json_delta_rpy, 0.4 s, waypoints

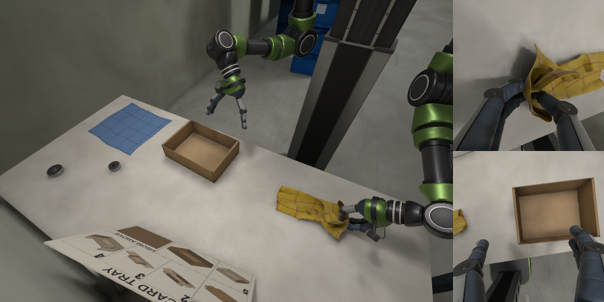R 410 -279 202, 34 0 -94, 0 -100 0, 126, tips 0 -75 145, 12 74 146, -12 74 146. L 460 213 32, 1 -34 -94, 1 -94 34, 0, tips 0 7 146, 12 -4 147, -12 -4 148. Base. Camera 892 56 693, -54 -38 -76, -56 83 -2

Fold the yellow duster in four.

{"right": {"position": {"x": 0.1, "y": -0.4, "z": -0.2}, "thumb": {"thumb_x": 0.0, "thumb_y": 0.7, "thumb_z": -0.2}, "index": {"index_x": 0.0, "index_y": -0.2, "index_z": 0.2}, "middle": {"middle_x": 0.0, "middle_y": 0.4, "middle_z": -0.1}}, "left": {"position": {"x": -0.5, "y": 4.7, "z": -6.7}, "rotation": {"roll": -0.1, "pitch": -0.1, "yaw": 0.0}, "thumb": {"thumb_x": 0.0, "thumb_y": -18.0, "thumb_z": -9.4}, "index": {"index_x": 0.0, "index_y": 13.8, "index_z": -6.9}, "middle": {"middle_x": 0.0, "middle_y": 15.7, "middle_z": -7.8}}, "base": {"forward": 0.0, "left": -0.3, "turn_left": 0.0}}
